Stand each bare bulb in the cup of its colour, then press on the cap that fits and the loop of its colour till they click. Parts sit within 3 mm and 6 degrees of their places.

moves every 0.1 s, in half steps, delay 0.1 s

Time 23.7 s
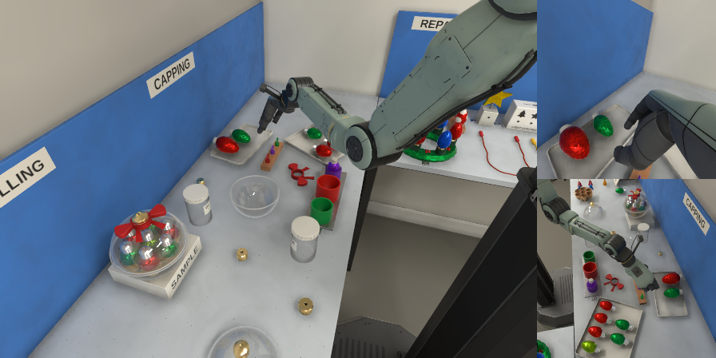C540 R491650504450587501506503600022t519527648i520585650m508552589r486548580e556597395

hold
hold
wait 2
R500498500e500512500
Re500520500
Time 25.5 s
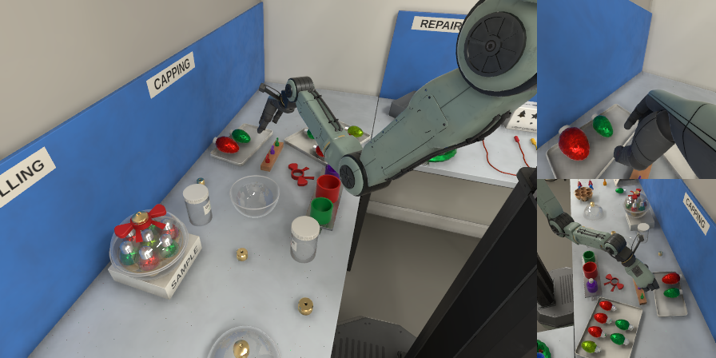C540 R491650504451587501507502600022t519527648i520585650m508552589r486548580e555619396

Re496534509
Re496534509
R500500500e496530509
Re498526508
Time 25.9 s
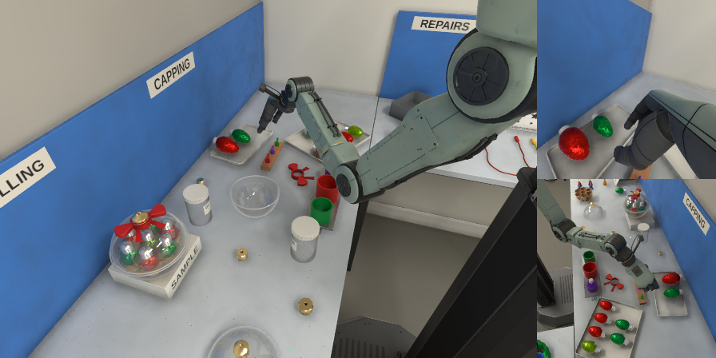C540 R491650504451587501507503600022t519527648i520585650m508552589r486548580e555626398

Re497520506
Re497516506
R500500500e499512505
R500502500e499510503
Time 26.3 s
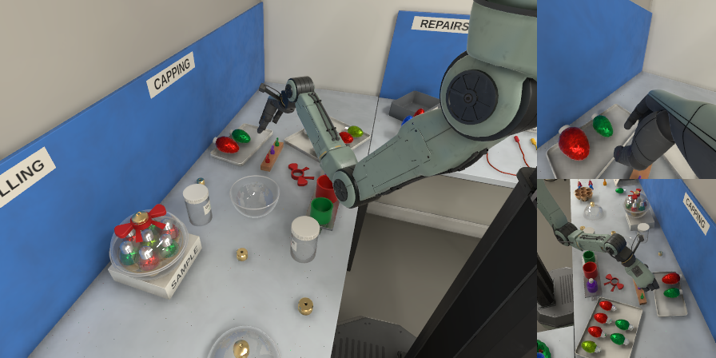C540 R491650504451587501507503600022t519527648i520585650m508552589r486548580e554631399

hold
hold
hold
R486504508500506500500
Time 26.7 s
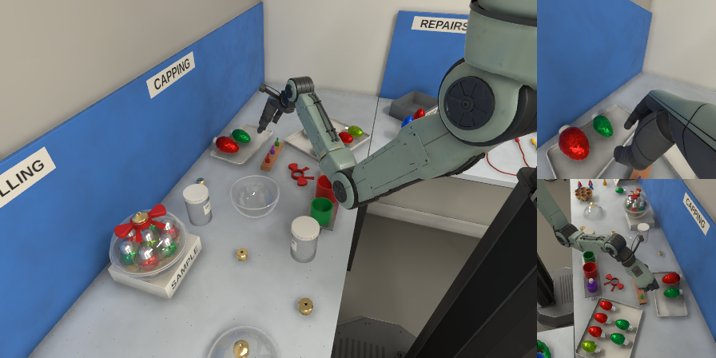C540 R491650504451587501507503600022t519527648i520585650m508552589r486548580e554632400

R472508516499512498500
R458512524501520497500
R451514531502526496500
R443516537501528495500
